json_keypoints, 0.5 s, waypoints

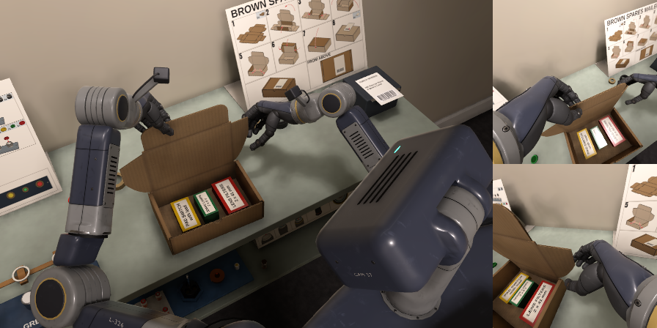R 607 -106 912, -1 71 -71, 100 2 1, 37, tips 15 21 124, 21 73 126, 4 73 126, -13 73 122, -27 75 110. L 610 84 1047, -11 -45 -89, -99 15 5, 5, tips 15 -36 124, 21 -58 125, 4 -55 126, -12 -54 122, -27 -57 109. Base. Camera -99 283 1758, 57 -31 -76, -50 -87 -2
{"right": {"points": [608.5, -191.2, 997.4, 578.9, -107.1, 912.2, 635.4, -105.9, 912.5], "thumb": [15.4, 21.1, 124.3], "index": [21.3, 72.6, 125.5], "middle": [4.1, 72.6, 125.5], "ring": [-12.7, 73.2, 121.9], "little": [-27.4, 75.0, 109.6]}, "left": {"points": [623.1, 137.8, 1153.5, 597.2, 86.2, 1047.6, 622.1, 82.5, 1046.3], "thumb": [14.9, -36.2, 124.3], "index": [20.9, -57.9, 125.2], "middle": [3.9, -54.8, 125.5], "ring": [-12.4, -54.0, 122.1], "little": [-27.4, -56.9, 109.2]}, "base": [0.0, 0.0, 0.000]}

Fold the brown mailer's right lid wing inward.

{"right": {"points": [608.4, -191.2, 997.3, 578.8, -107.1, 912.1, 635.3, -105.9, 912.4], "thumb": [15.3, 21.3, 124.3], "middle": [4.1, 72.9, 125.6], "ring": [-12.7, 73.1, 121.9], "little": [-27.5, 75.6, 109.6]}, "left": {"points": [623.1, 138.0, 1153.5, 599.7, 86.0, 1047.4, 619.5, 83.0, 1046.4], "thumb": [15.9, -45.4, 122.8], "index": [20.9, -52.2, 124.4], "middle": [3.8, -49.7, 125.1], "ring": [-12.6, -49.6, 121.3], "little": [-27.7, -49.2, 109.3]}, "base": [0.2, -0.1, 0.000]}
